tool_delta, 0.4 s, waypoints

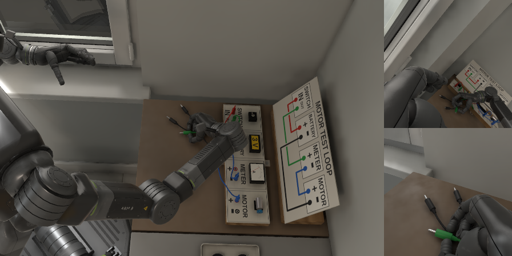R 57 1204 681, -54 84 -5, -9 0 100, 4, tips 17 33 107, 18 60 108, 6 44 74, -9 40 66, -21 39 60. L -297 1012 785, 72 15 -67, -69 6 -72, 96, tips 15 12 123, 21 -106 124, 4 -106 125, -13 -107 122, -28 -104 102. Base. Camera 1202, 5 86 50, 100 -6 0

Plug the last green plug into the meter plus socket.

R500503500500500500496t500501500i501494500m500500500r500500500l500500500 L500500500 B500500500
